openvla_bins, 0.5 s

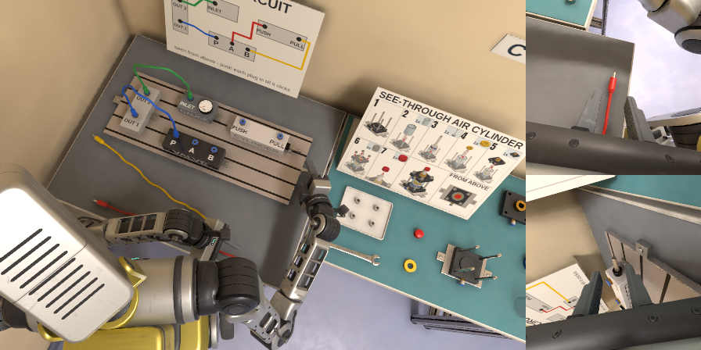R 128 -15 1179, -14 -71 69, -24 70 67, 33. L -81 213 1101, 56 47 68, -37 88 -30, 33. Base. Camera 1182, 6 -30 -95

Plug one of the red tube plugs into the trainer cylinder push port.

128 128 128 129 130 127 76 134 133 137 125 131 127 67 128 128 128
